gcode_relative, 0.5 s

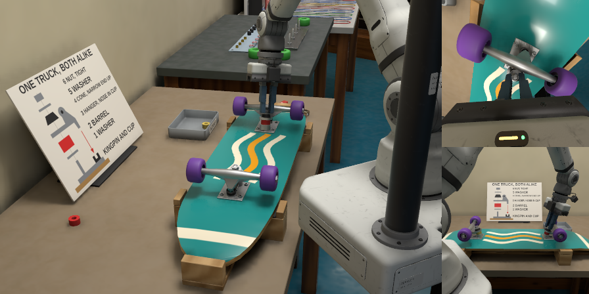R 557 56 953, -19 17 -97, -19 -97 -13, 13. Base. Camera -651 718 1489, 83 -36 -43, -41 -91 -3

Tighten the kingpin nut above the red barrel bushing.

G91 G1 X1.4 Y1.7 Z-0.1 A-11.5 B3.5 C-47.2 S0.0
